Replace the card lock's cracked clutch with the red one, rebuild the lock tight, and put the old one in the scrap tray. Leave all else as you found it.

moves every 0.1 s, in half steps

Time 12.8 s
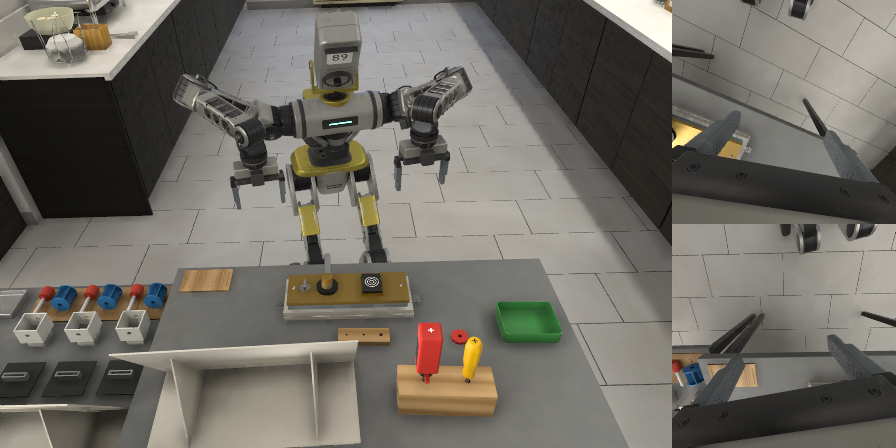C539 R437703530500600500598500521110e390645584 L544690527500600500598500521110e574648591

hold
R500496500 L500498500
R500490500e500490500 L500490500e500490500
R500478500e500478500 L500478500e500478500
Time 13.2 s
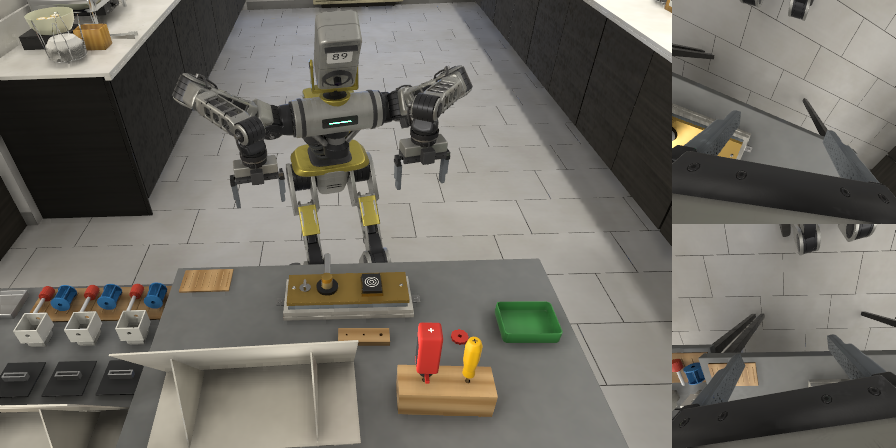C539 R437702530500600500598500521110e390644584 L544688527500600500598500521110e574648591

R500468500e500466500 L500468500e500466500
R500460500e500460500 L500460500e500460500
R500452500e500456500 L500452500e497456499
R500448500e501456502 L500448500e496456500
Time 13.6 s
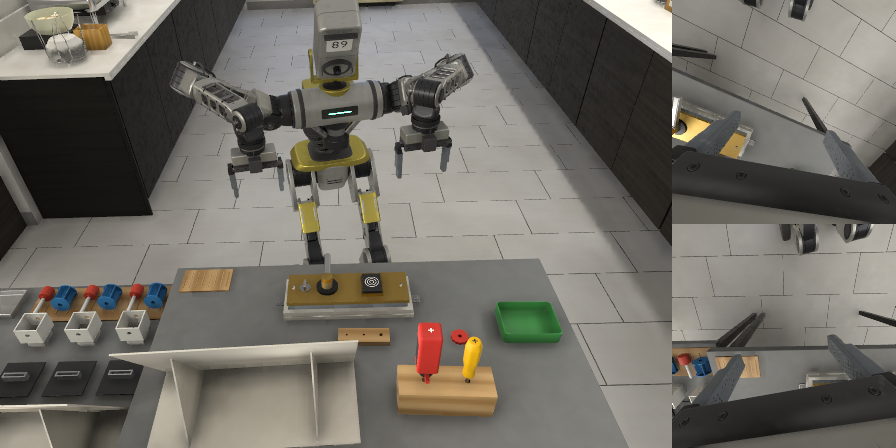C539 R437692530500600500598500521110e390635584 L544679527500600500598500521110e574639591

R500454500e501458502 L500452500e497458499
R500460500e500460500 L500458500e500460500
R500460500e500460500 L500462500e500460500
R500462500e500460500 L500464500e502462499
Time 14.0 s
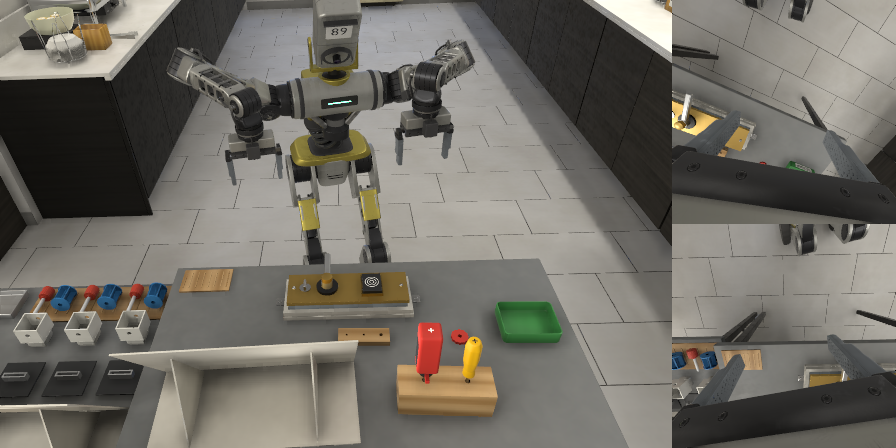C539 R437682530500600500598500521110e390626584 L544669527500600500598500521110e573630591

R500460500e500460500 L500460500e500460500
R500462500e500460500 L500460500e500460500
R500460500e500460500 L500460500e500460500
R500462500e500460500 L500462500e502460499
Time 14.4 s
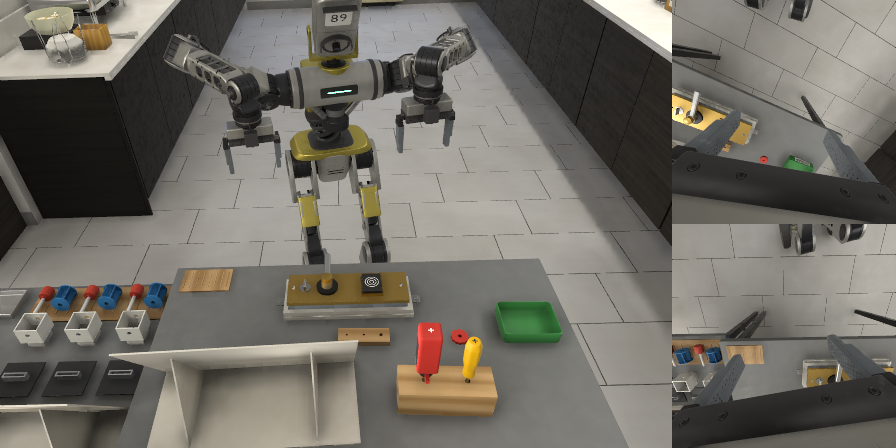C539 R437674530500600500598500521110e390617584 L544660527500600500598500521110e574621591

R500460500e500460500 L500460500e500460500
R500464500e500462500 L500462500e500460500
R500462500e500462500 L500462500e500460500
R500462500e500460500 L500462500e502460499
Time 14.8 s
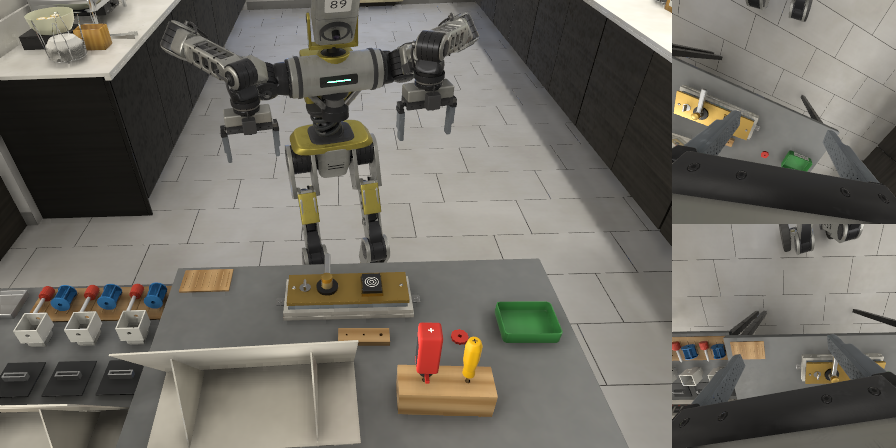C539 R437665530500600500598500521110e390609584 L544652527500600500598500521110e574612591

R500458500e500460500 L500460500e502460499
R500460500e500460500 L500460500e500460500
R500460500e500460500 L500460500e500460500
R500460500e500460500 L500460500e500460500
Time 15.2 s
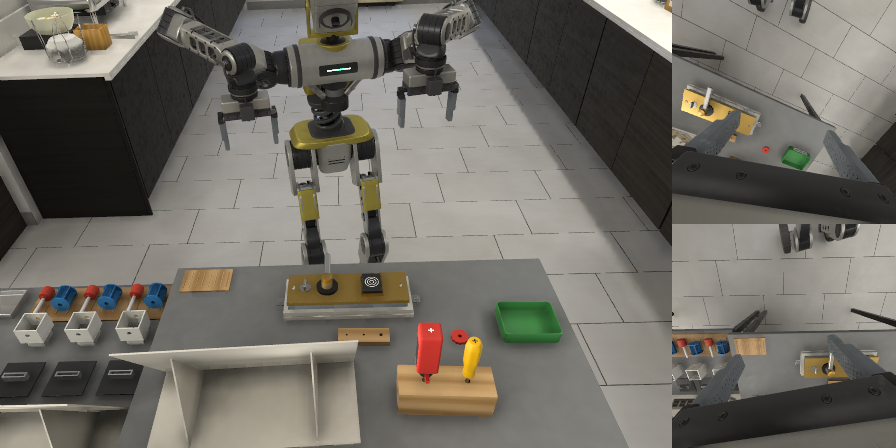C539 R437656530500600500598500521110e390600584 L544643527500600500598500521110e574604591

R500462500e500460500 L500462500e500460500
R500470500e499462498 L500470500e503462501
R500480500e499472498 L500480500e504470500
R500490500e499486498 L500490500e503486501
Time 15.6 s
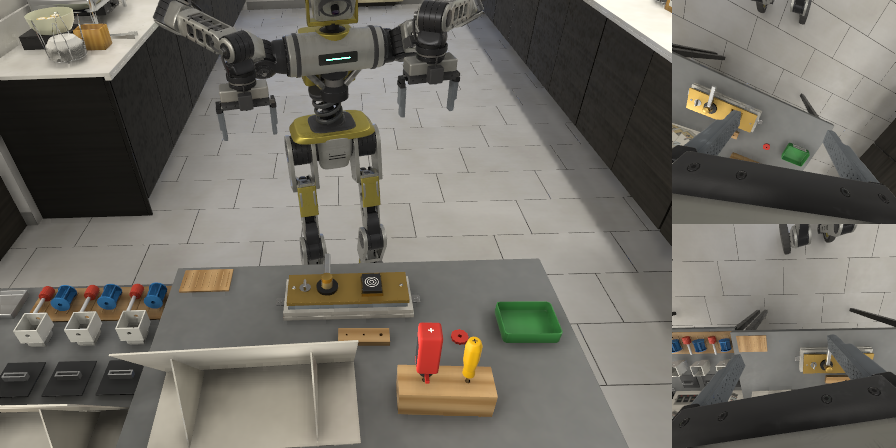C539 R437651530500600500598500521110e390592584 L544637527500600500598500521110e574596591

hold
hold
hold
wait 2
L500500500 B503500498
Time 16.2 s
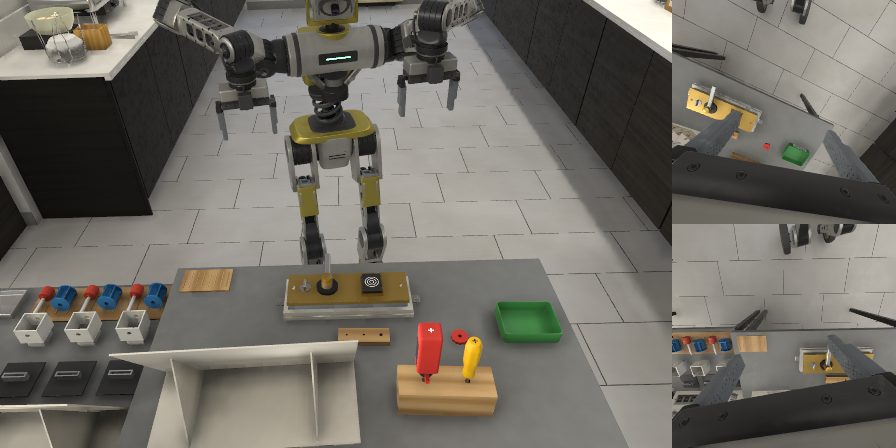C539 R437650530500600500598500521110e390592584 L544637527500600500598500521110e574595591

B511500495
B522500490
B532500486
B541499481
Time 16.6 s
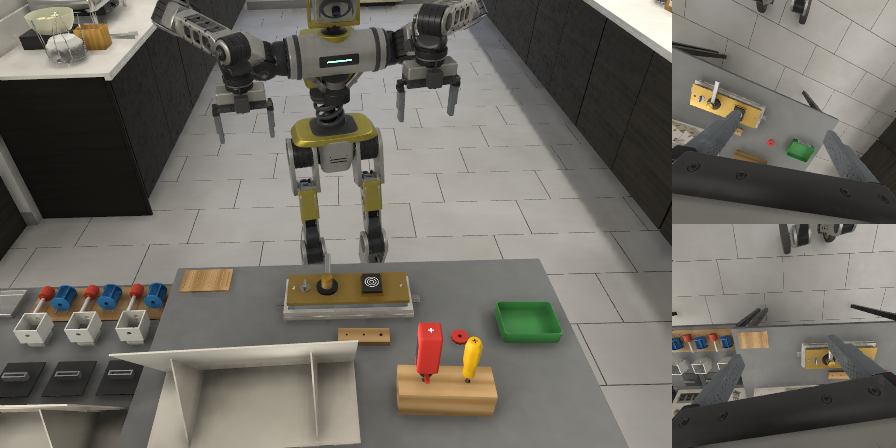C539 R436650523500600500598500518110e390592578 L543637517500600500598500518110e574595580

B549499478
B556499475
B561498472
R499500498 B565498470
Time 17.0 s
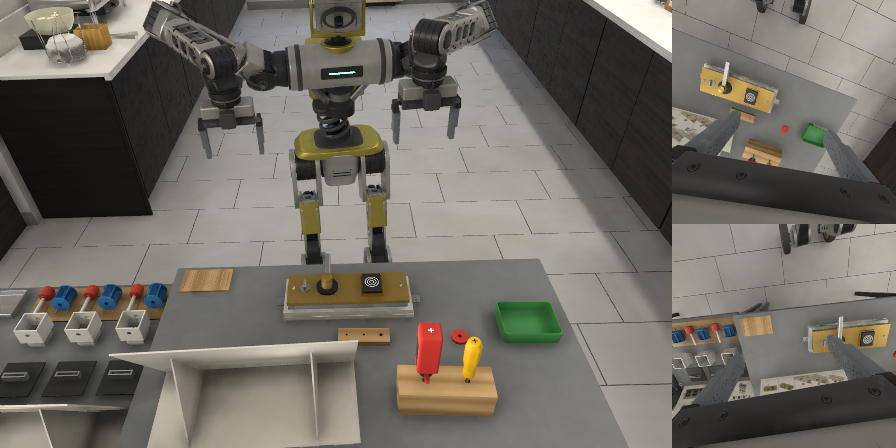C539 R431650504500600500599500510110e389592562 L537637490500600500599500511110e573595551

L497500499 B566498470
B567498470
R500500500 B566498470
B563498471
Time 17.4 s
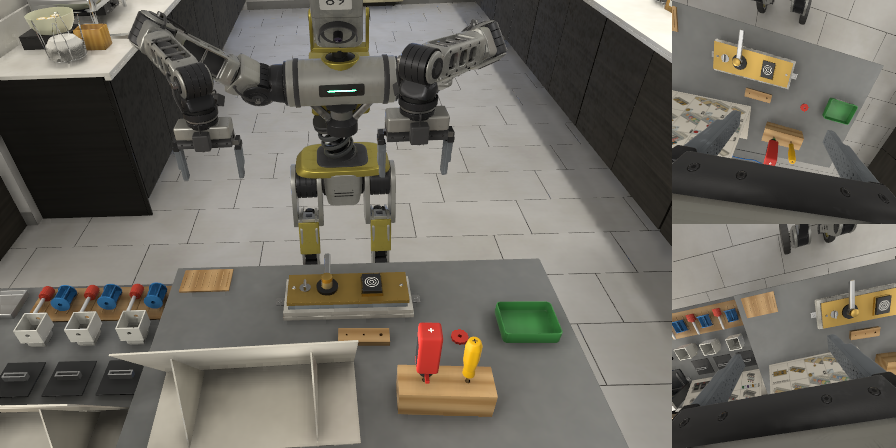C539 R422650480500600500600500501110e386592543 L527637457500600500600500501110e569595514

B558499473
B553499476
B546499479
B537499482
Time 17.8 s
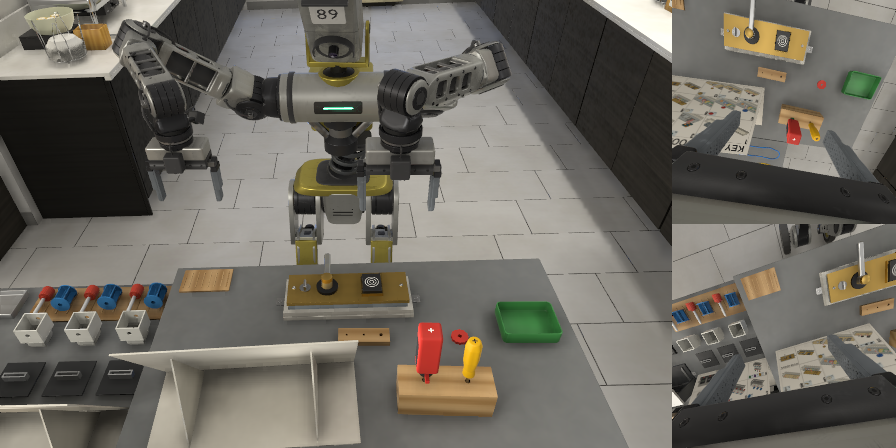C539 R414650462500600500600500494110e383592527 L516637431500600500600500494110e562595485

R501500502 L501498502 B528500487
R502498503 B518500492
B508500496
hold
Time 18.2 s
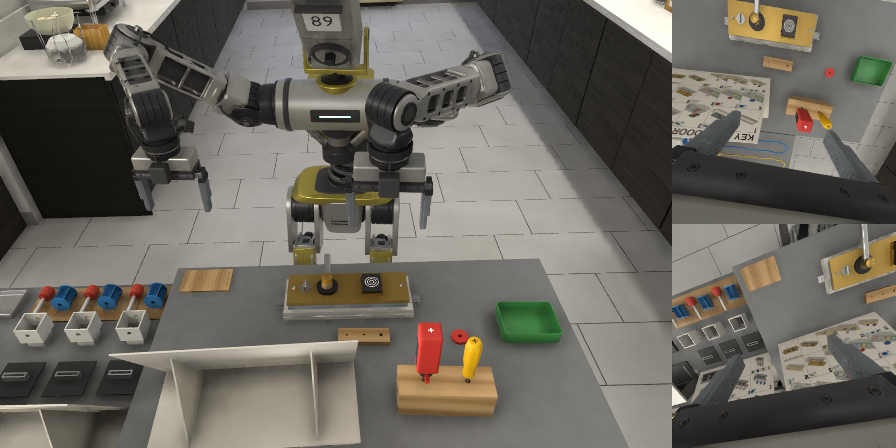C539 R411651455500600500600500491110e381592522 L512637421500600500600500491110e560595474

hold
hold
hold
hold
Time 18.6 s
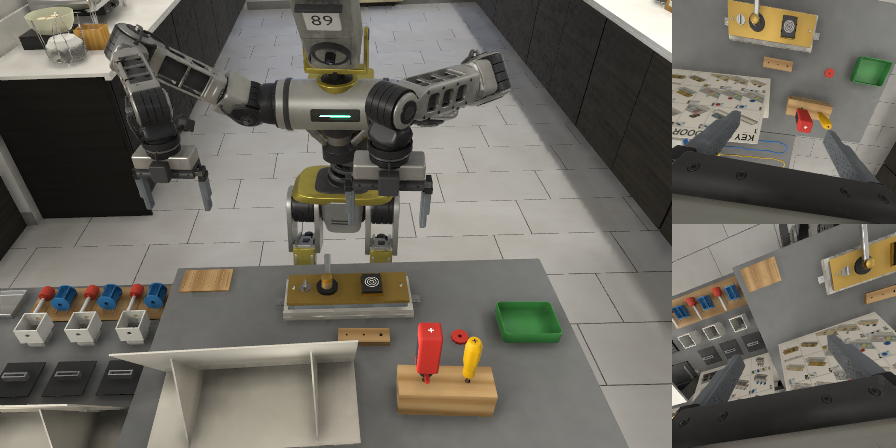C539 R411650456500600500600500491110e381592522 L512637422500600500600500491110e560595474

hold
L504508495500480500460
L509518488500460500460
L513528483500440500477
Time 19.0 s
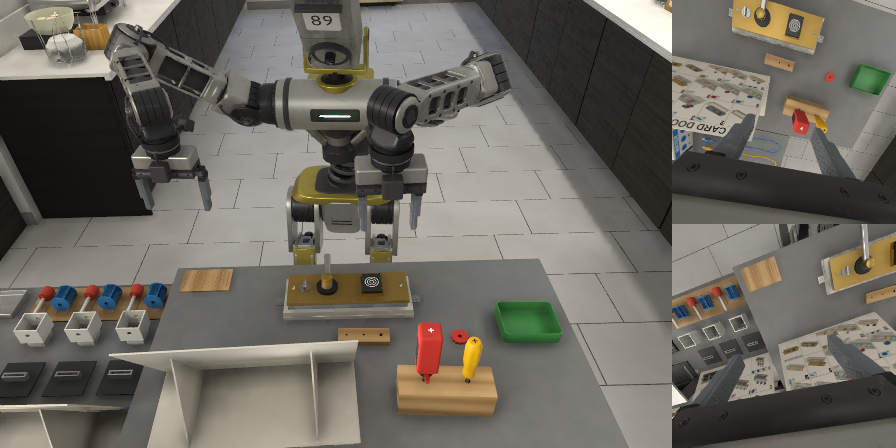C539 R411650456500600500600500491110e381592522 L513639420500600500600500506070e560596474

L515532482500424500500
L517534481500418500500
L518534478500418500500e499504498
L519536477500418500500e496502498
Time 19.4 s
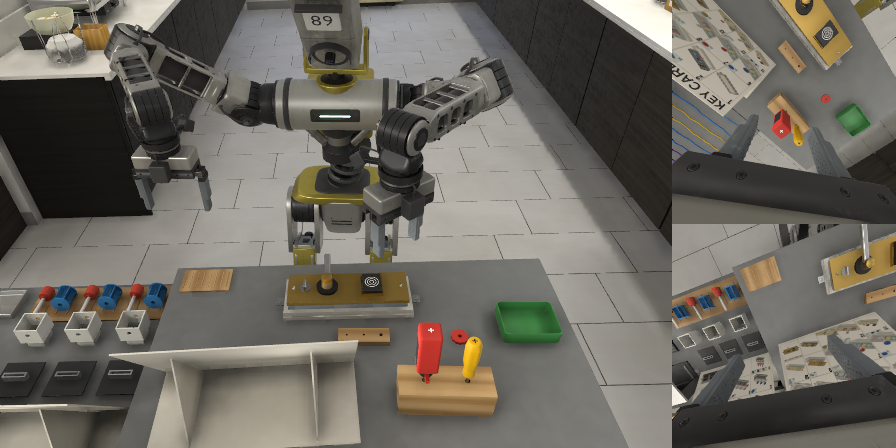C539 R411650456500600500600500491110e381592522 L516646416500600500579500561066e560598473

L518534478500418500500
L518534478500418500500
L518534478500418500500
L518534478499418498500e503522489
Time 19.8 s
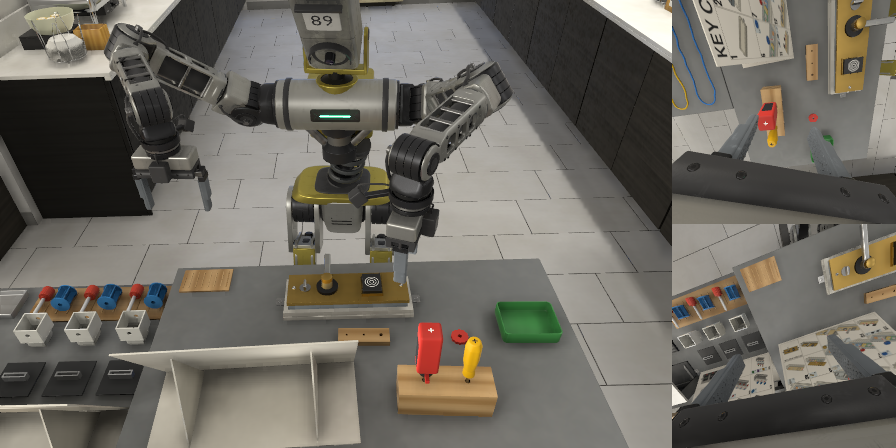C539 R411650456500600500600500491110e381592522 L520654411500600501529499596066e560600471

L518536478499418498500
L518536478500416500500e503524489
L518534478500416500500e503524489
L518534478498418501500
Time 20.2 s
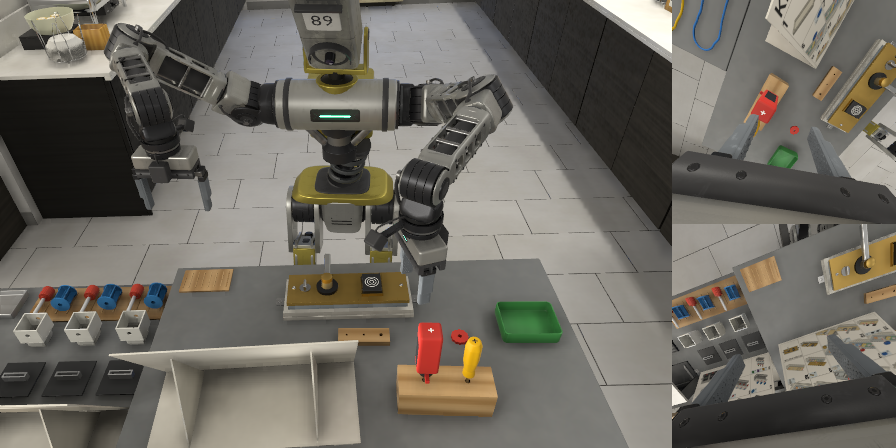C539 R411650456500600500600500491110e381591522 L524662406500600501466499594066e560605468

L518534478497418499500e503526489
L518536478500418500500
L518536478500418500500
L516534479500418500500e496526489
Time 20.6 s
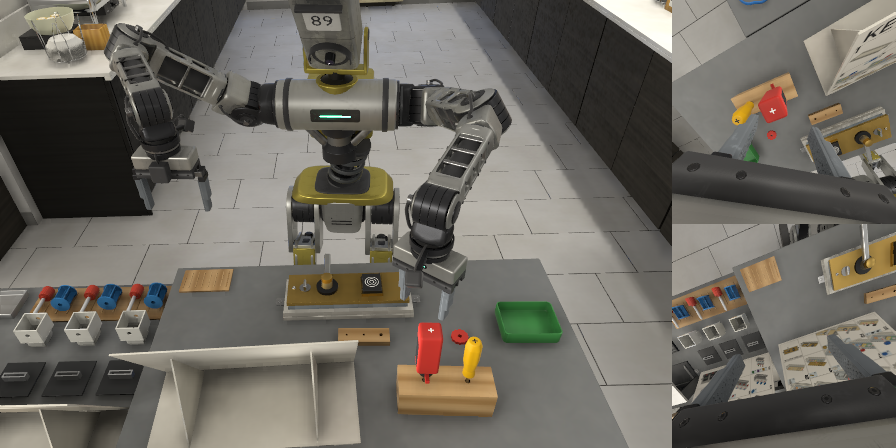C539 R411650456500600500600500491110e381592522 L528669401500600500418500557066e560611466

L516534479500420500500e496530489
L515528482499434498500
L509520488499450498500
L506510494500472500500
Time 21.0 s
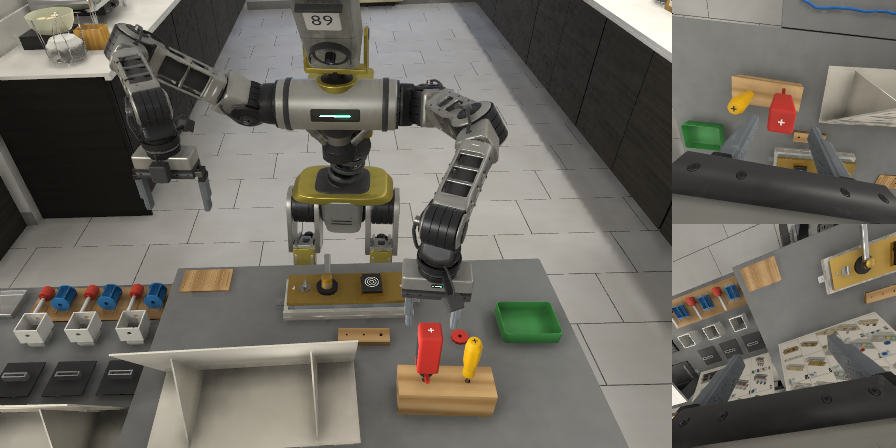C539 R411650456500600500600500491110e381591522 L531675398500600500400500509066e558616464

hold
hold
hold
hold
R498500501
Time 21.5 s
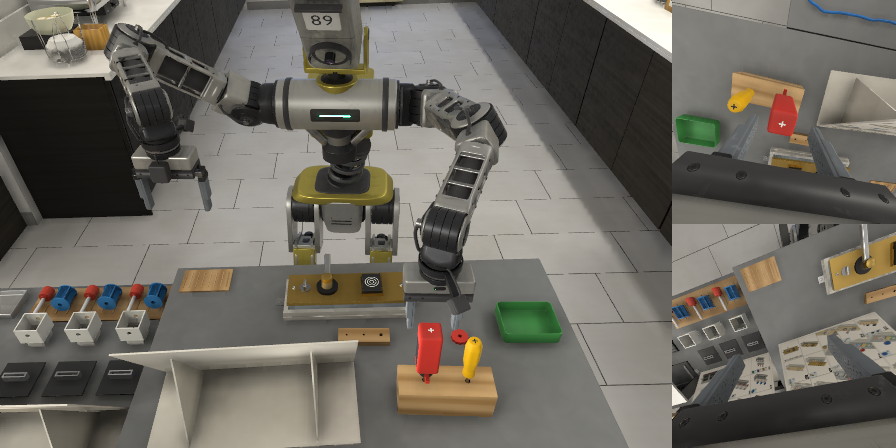C539 R410650456500600500600500491110e381591522 L531676398500600500400500506066e558616464

R492498502498502501500
R485498502498506501500
R478498506497510499500
R470498508496512500500
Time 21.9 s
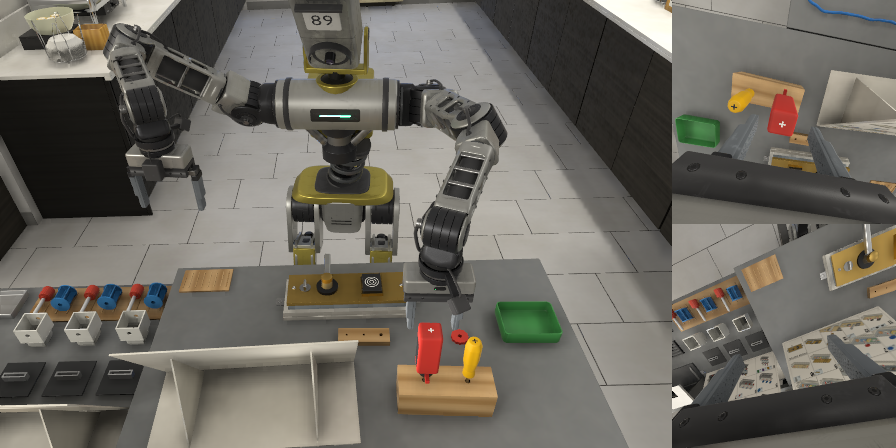C539 R407650457500600498599500485110e380592524 L531676397500600500400500506066e558616464

R462496510494514501500e487504530
R459496512493518499500e487504535
R455498514494520497500e482510538
R450502517494522497500e479516540
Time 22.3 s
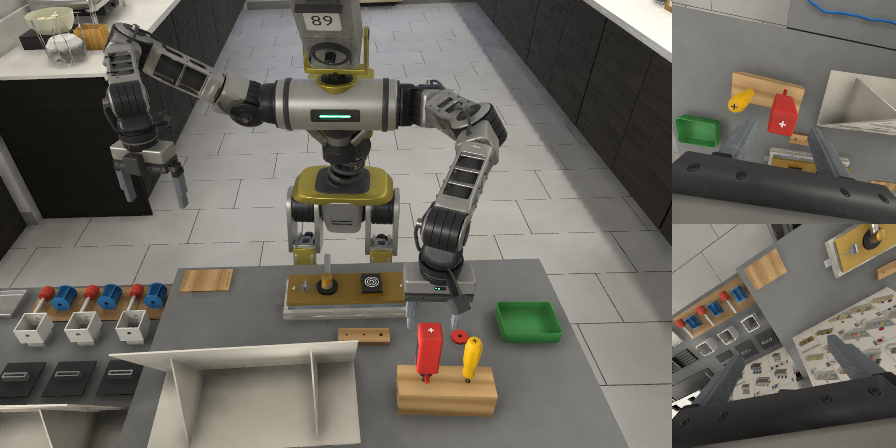C539 R397649460500600493596498472110e376594532 L531676398500600500400500506066e558616464

R449506520492522498500e476522543
R451510523493524495500e476528543
R453514522493524495500e476532543
R457522522493524492500e476538543
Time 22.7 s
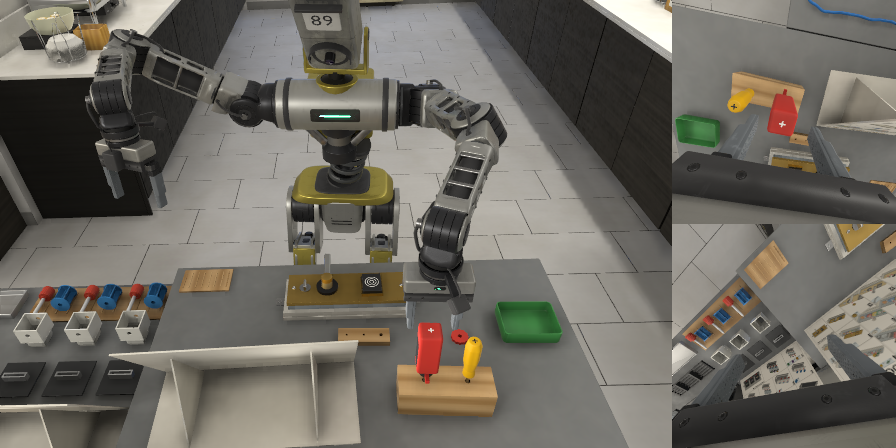C539 R387652465502599486589492456110e371600542 L531676398500600500400500506066e558616464

R465528520492524491500e476546539
R473532518493522488500e477552536
R485538513494520485500e477558529
R497546506495518482500e478566522
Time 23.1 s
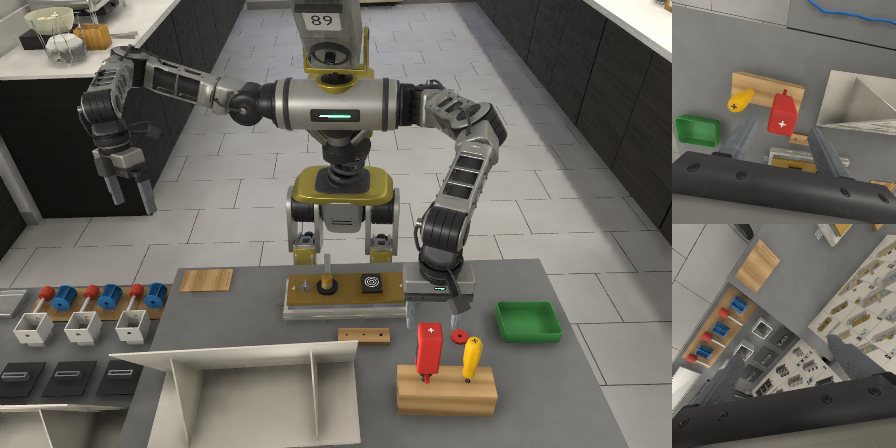C539 R382660469510597480579480442110e366612550 L531676398500600500400500506066e558616464

R513552499494514478500e481574511
R532556491497510474500e483580498
R552558482498506471500e486584483
R575558474499502470500
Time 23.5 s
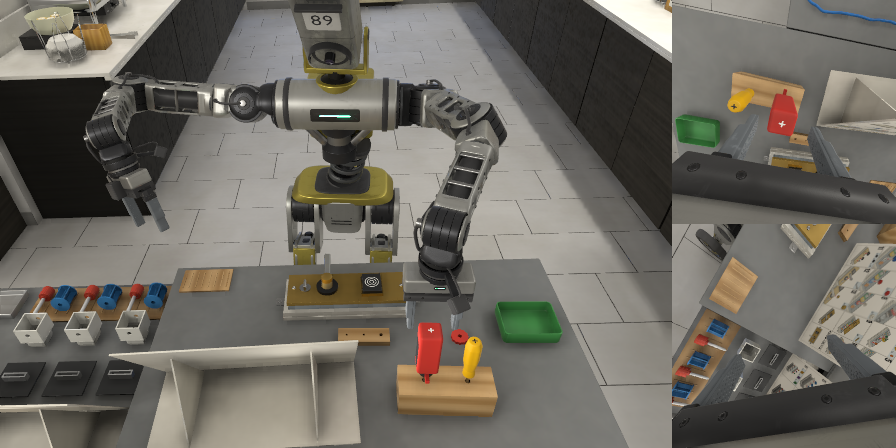C539 R391672466528593476569463438110e362629550 L531676398500600500400500506066e558616464

R597552468503496469500e496586449
R615546464505490468500e505582435
R632534464502484471500e515568420
R643524469505480476500e521556412
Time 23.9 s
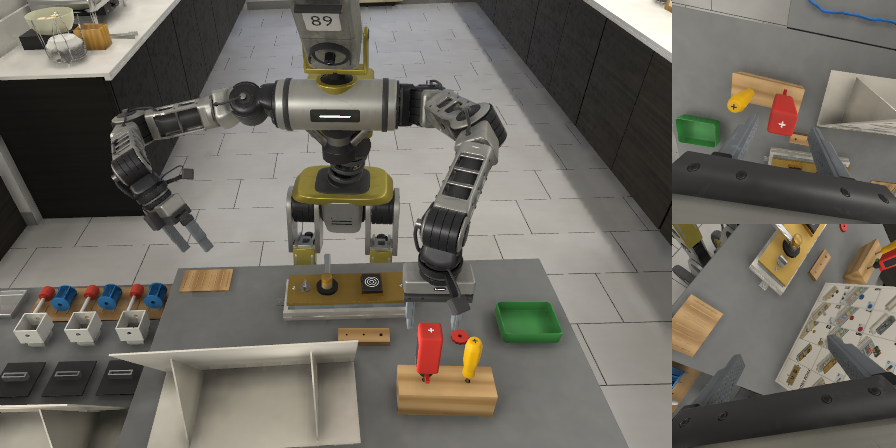C539 R417681458550585482565450443110e363647536 L531676397500600500400500506066e558616464

R649514480505476481500e532540402
R650506489505472488500e536524401
R647502499503470494500e544508399
R638500509503470501500e549492401
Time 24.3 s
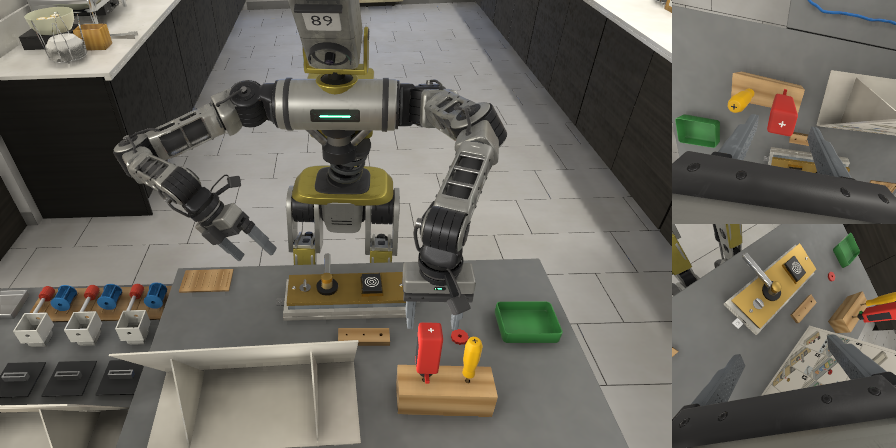C539 R450683455558581497572447456110e371653514 L531676397500600500400500506066e558616464

R626500520501470506500e552480409
R613502528500470512500e556470416
R597506533497472515500e560458423
R581510532497474520500e562450430
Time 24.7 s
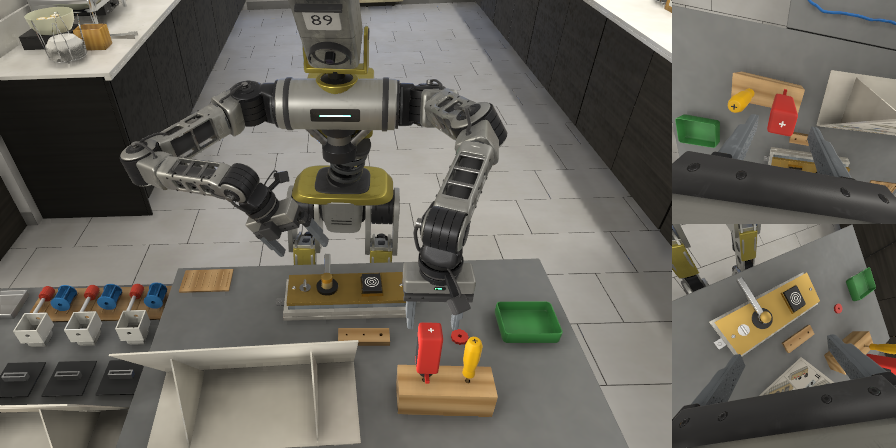C539 R473684461549587508585455474110e383646494 L531676398500600500400500506066e558616464

R564514532495478524500e560444440
R547518531493480525500e561440449
R534520527493482525500e561440461
R521520520491486526500e558440469
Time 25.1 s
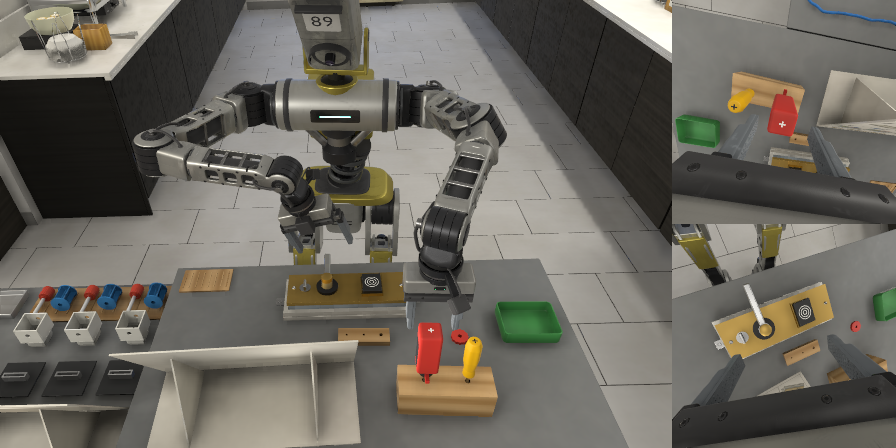C539 R483688467529595510595472488110e396633482 L531676398500600500400500506066e558616464

R511522515491488526500e553446477
R503520510491490524500e546448483
R497520506490492522500e544454489
R492514502490494519500e540458493
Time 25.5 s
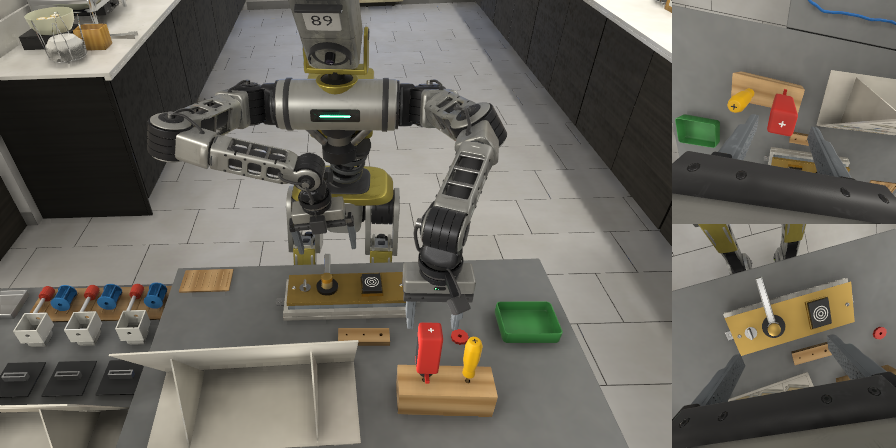C539 R484692469511599505599489497110e407622478 L531676397500600500400500506066e558616464

R491510500492494518500e532466496
R491508500494496515500e524474498
R492508498494498510500e521480500
R495506498495498507500e516484500
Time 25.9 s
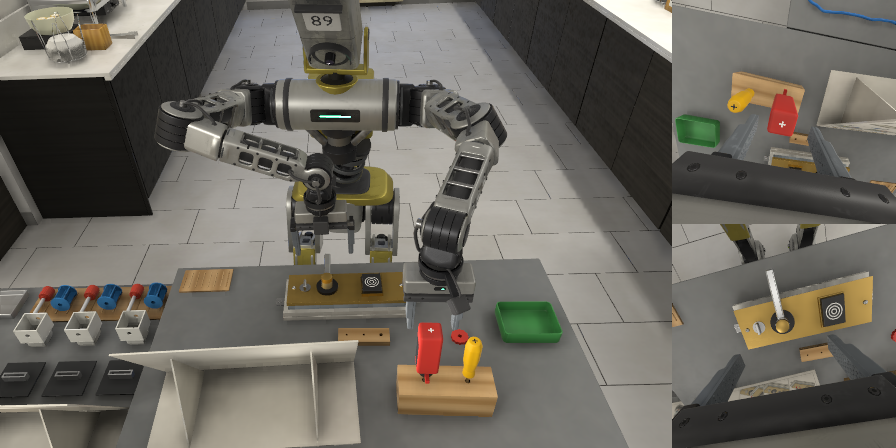C539 R482694469501600500600499500110e413616477 L531676398500600500400500506066e558616464

R497502499
hold
hold
R501518502500492500460
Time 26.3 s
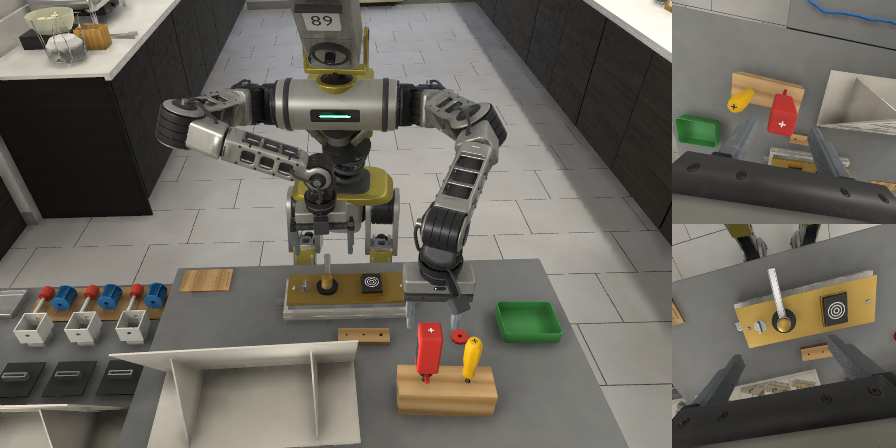C539 R481695468500600500600500501110e414615477 L531676398500600500400500506066e558616464

R501540506500482500460
R502564508500472500460
R500578509500468500466
R502574508500474500500
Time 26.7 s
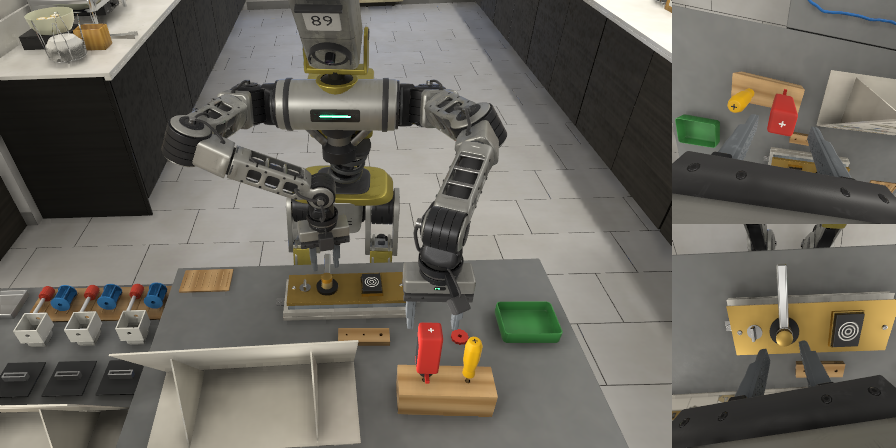C539 R482709470500600500598500521040e416623475 L531676397500600500400500506066e558616464

R502562503500486500500e516530491
R501546502500494500500
R501530502500498500460
R500514500
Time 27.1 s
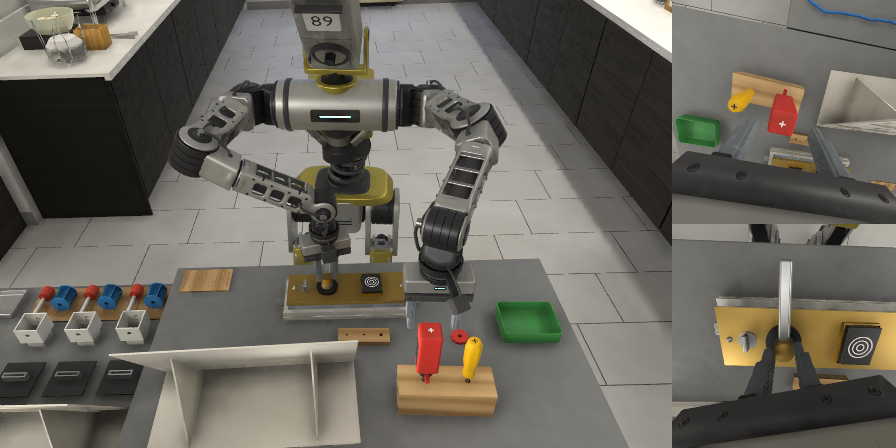C539 R482717471500600500597500526026e419628473 L531676398500600500400500506066e558616464

hold
hold
hold
hold
R498508501500476500500
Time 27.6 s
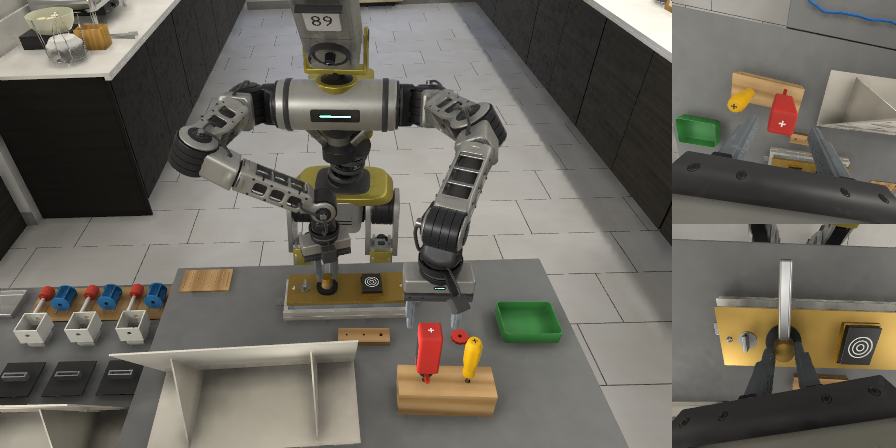C539 R482717471500600500596500528026e419628473 L531676398500600500400500506066e558616464

R498508501500446500500
R498510501500420500500
R499508498500398500500e502500499
R499506498502388499500e504496500
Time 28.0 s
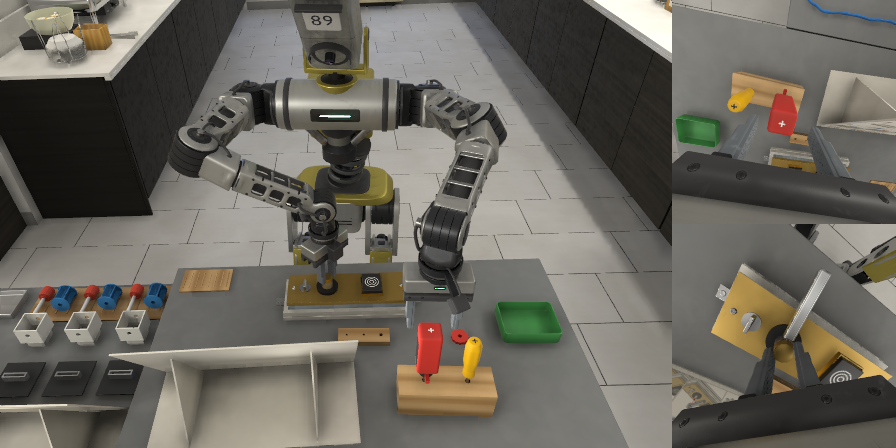C539 R482718471501600500561500580026e419628473 L531676398500600500400500506066e558616464

R499506498500388500500
R500506500500388500500
R499506498500388500500e502500499
R499506498500388500500
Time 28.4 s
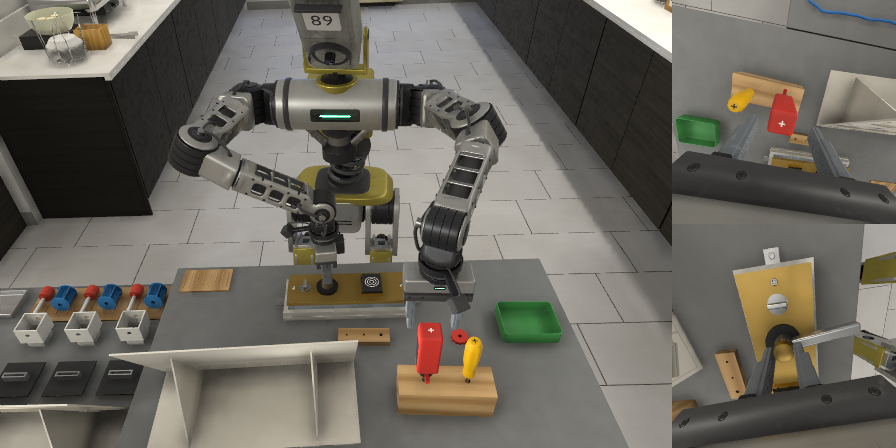C539 R482717471501600501481499598026e419627473 L531676398500600500400500506066e558616464

R499506498500388500500
R499506498499390498500e504500500
R499506498499390498500
R499506498497388499500
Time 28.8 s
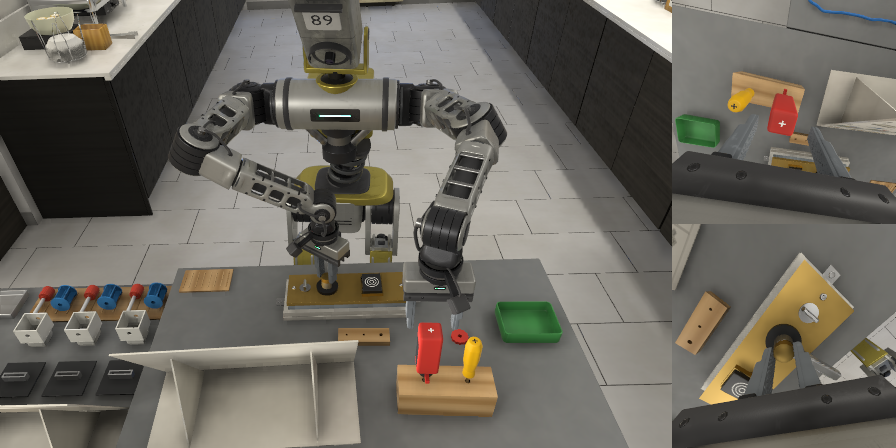C539 R482717471500600501415499552026e419627473 L531676398500600500400500506066e558616464

R499506498497388499500e504500500
R499506498499388498500
R499506498500388500500
R499506498500390500500e502500499
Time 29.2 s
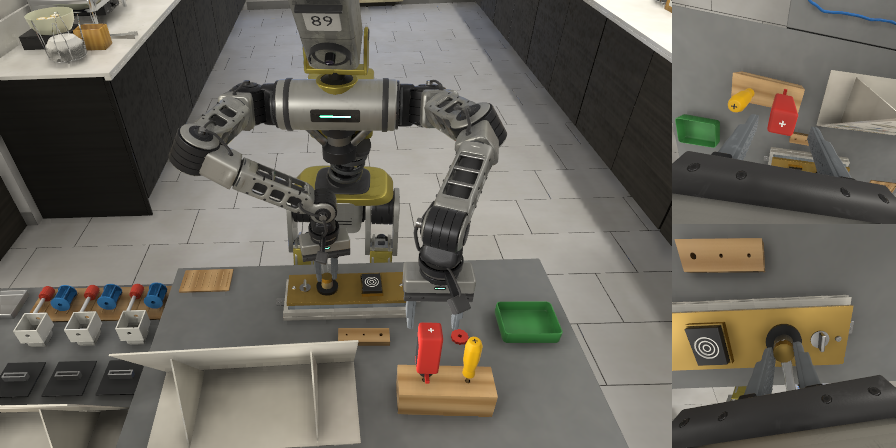C539 R482717471499600501404500471026e419627473 L531676398500600500400500506066e558616464

R499506498499390498500
R499506498499388498500
R500506500500392500500e506502499
R500506500500410500500
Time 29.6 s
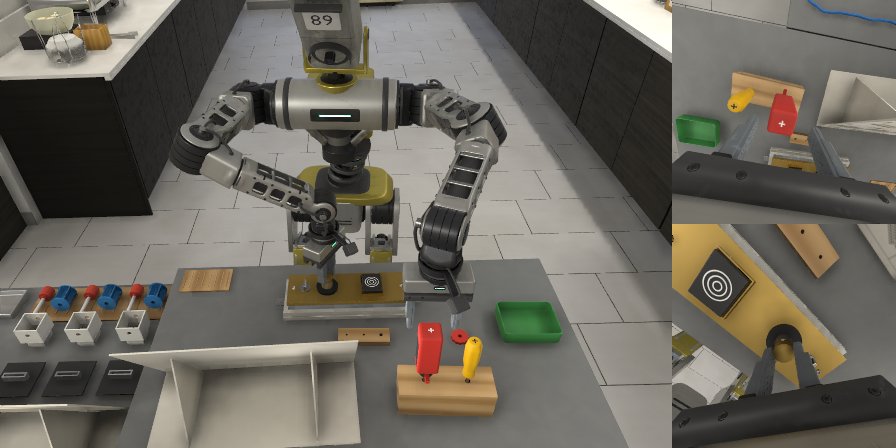C539 R482717471499600500454500411026e420626473 L531676398500600500400500506066e558616464

R500506500502432499510
R499506498502462499508
hold
hold
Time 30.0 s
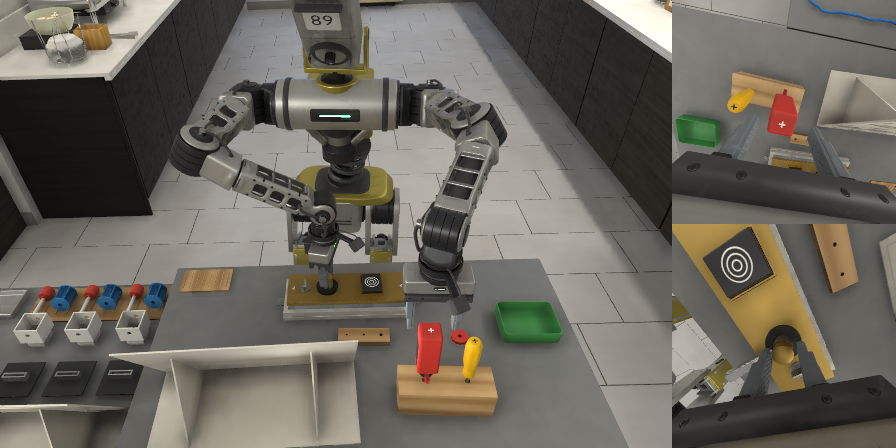C539 R482718471500600501476501403034e419627473 L531676397500600500400500506066e558616464

R501500502500504500500
R501500502500528500500e504496500
R500500500500556500500
R500500500500584500500
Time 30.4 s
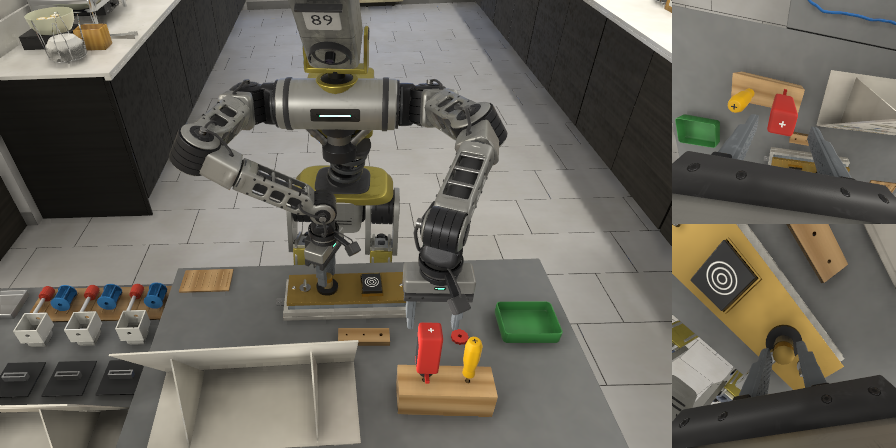C539 R482718471500600501449501414034e420627473 L531676398500600500400500506066e558616464

R500500500500604500500e498498501
R500500500500614500500
R500500500501616502500
R500500500501616502500e502500499
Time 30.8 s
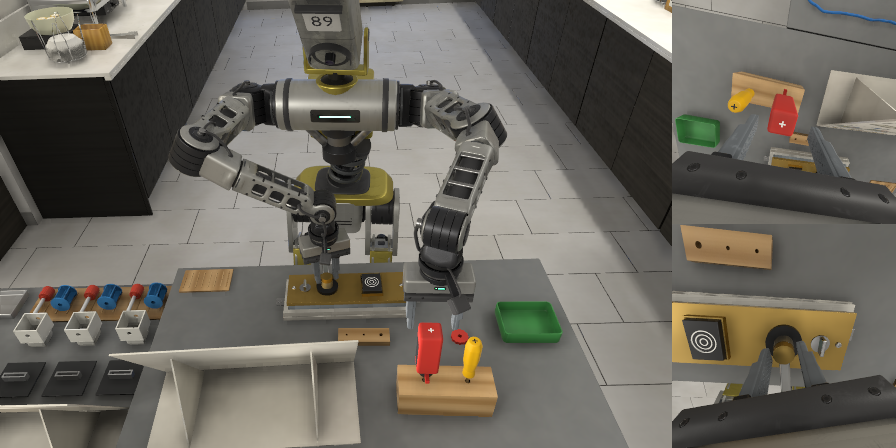C539 R482718471500600501402500482034e419627473 L531676397500600500400500506066e558616464

R500500500500616500500
R502500499498616501500
R500500500501616502500e500500500
R500500500500616500500
